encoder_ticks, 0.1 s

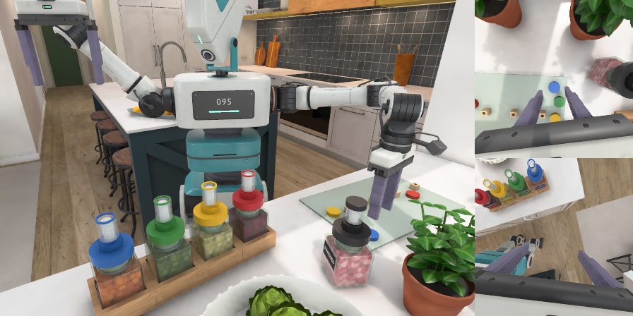R joints -5 136 35 79 -43 116 -162, 342 -377 409, 0 0 -100, 0 -100 0, 128. L joints 105 57 -99 85 -82 94 -120, 503 371 100, 0 0 -100, 54 -84 0, 56. Torso joints 387. Base. Camera 1075 -49 500, -92 9 -39, 10 99 0
1986,3600,2446,2952,1553,3371,207,128,3237,2700,923,3014,1113,3119,684,56,387,0,0,2048

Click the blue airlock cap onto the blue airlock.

1986,3599,2445,2952,1553,3371,207,128,3201,2702,918,3017,1096,3081,632,56,387,0,0,2048
